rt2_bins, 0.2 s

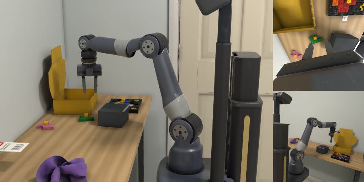R 509 -193 136, 0 -1 -100, -97 -26 0, 40. Base. Camera 74 1483 585, 12 -96 -26, -99 -13 -1

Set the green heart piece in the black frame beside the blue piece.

0 138 139 102 129 130 134 163 128 128 128
